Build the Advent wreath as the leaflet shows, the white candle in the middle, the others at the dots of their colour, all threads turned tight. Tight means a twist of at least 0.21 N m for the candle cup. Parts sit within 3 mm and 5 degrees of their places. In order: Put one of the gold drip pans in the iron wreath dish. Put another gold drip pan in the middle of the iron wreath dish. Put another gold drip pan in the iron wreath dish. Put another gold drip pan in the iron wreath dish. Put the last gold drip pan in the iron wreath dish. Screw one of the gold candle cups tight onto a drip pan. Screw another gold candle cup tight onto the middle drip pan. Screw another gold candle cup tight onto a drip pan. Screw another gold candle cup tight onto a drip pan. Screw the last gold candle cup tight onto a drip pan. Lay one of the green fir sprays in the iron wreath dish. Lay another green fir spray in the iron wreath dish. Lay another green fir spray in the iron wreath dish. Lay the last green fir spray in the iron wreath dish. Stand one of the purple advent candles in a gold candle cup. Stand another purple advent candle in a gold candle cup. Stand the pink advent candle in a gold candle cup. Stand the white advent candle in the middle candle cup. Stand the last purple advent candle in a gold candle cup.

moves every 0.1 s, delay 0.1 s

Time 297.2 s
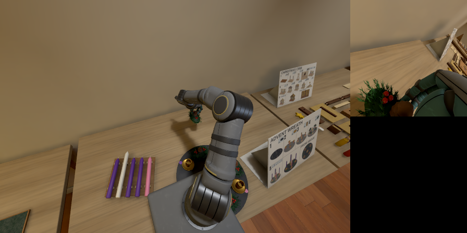C548 R531653395500600501584499554018t512525604i517556605m503555604e540565318 E478548

R485502469
R491502483
hold
hold
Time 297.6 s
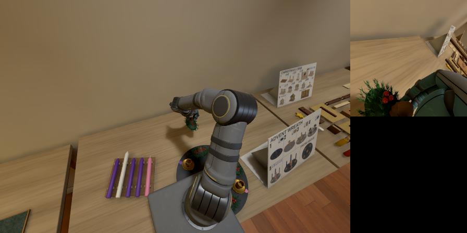C548 R525653383501600501584499554018t512525604i517556605m503555604e538560313 E478548

hold
hold
hold
B494504499
B484510496
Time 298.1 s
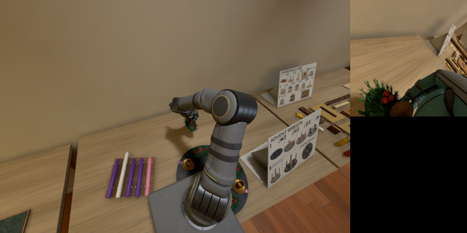C548 R524653383500600500584499554018t512525604i517556605m503555604e537560313 E478548

B472518493
B462525490
B455530488
B449534486
